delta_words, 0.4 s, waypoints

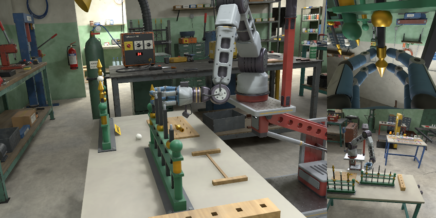R -50 252 1119, -100 -1 7, -7 2 -100, 18, tips 19 -17 146, 18 18 146, -18 18 146, -18 -19 146. Base. Camera 505, -1 26 96, 100 5 0

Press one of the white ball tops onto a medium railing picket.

R right 0 open 22t500488501i500510501m500509500r500490501 B500500500
